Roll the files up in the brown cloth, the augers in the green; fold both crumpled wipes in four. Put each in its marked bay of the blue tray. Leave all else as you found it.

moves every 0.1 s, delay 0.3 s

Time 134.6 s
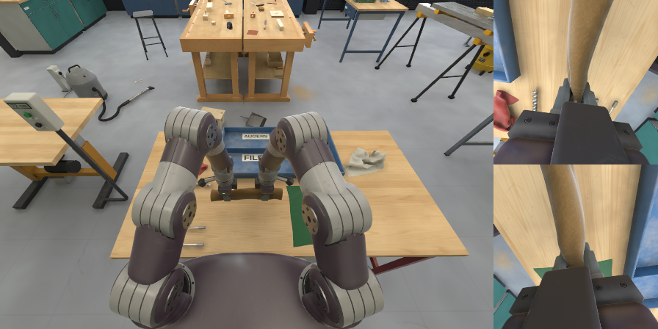C552 R520692354500600499500501600028e528572325 L478692354500600500500500400024e471571327 E500552

hold
B502499500
B504498500
B505498500
B506497500
B507497500
B508497500
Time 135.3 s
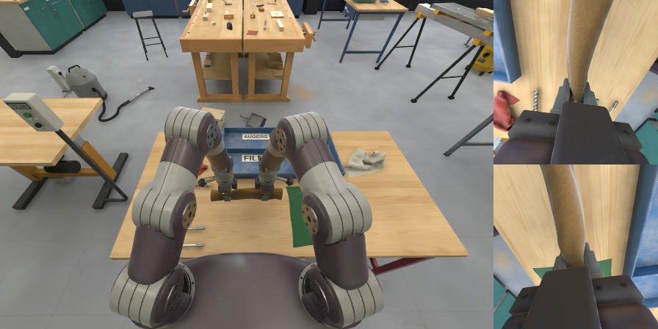C552 R520692354500600500500500600028e528572325 L478692355500600500500500400024e471571327 E500552

B509496500
B510496501
B510496501
B509496500
B509496500
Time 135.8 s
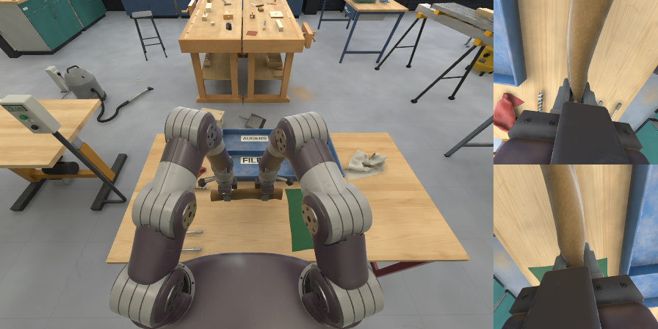C552 R520692354500600500500500600028e528572324 L478692355500600500500500400024e471571327 E500552

B508496500
B508496500
B507497500
B506498500
B504498500
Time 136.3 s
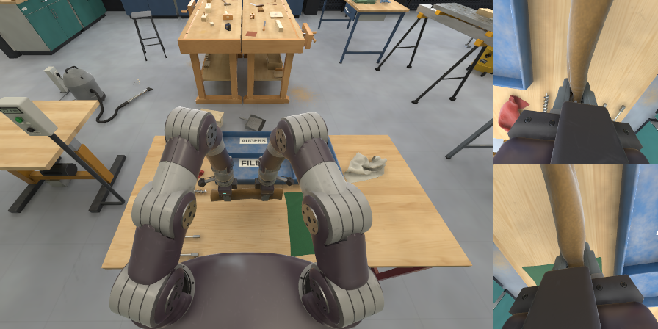C552 R520692354500600500500500600028e528572324 L478692354500600500500500400024e471570327 E500552

B503498500
hold
hold
B501500500
B503499500
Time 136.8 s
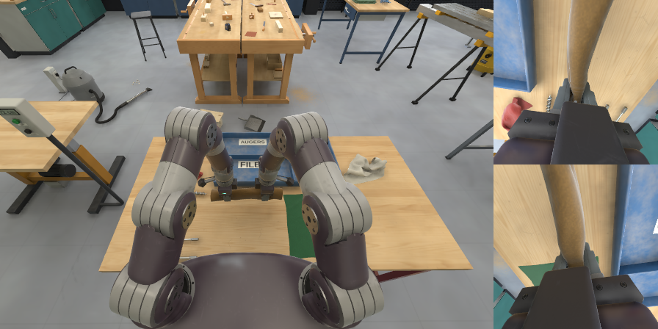C552 R520692354500600499500501600028e528572324 L478692354500600500500500400024e471570327 E500552

R500499500 B505498500
L501499500 B506497500
B507497501
B508497501
B508496500
